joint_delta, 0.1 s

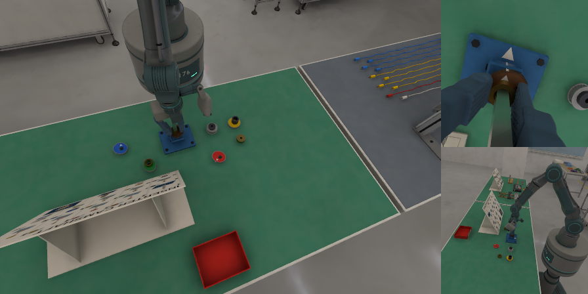R joints 30 31 121 9 30 -20, 430 -212 75, 1 8 -100, 30 95 8, 26. Torso joints 204. Base. Camera 828 -401 746, -33 34 -88, 62 78 7

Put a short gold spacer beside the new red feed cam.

R500467497492535509474 B500500500
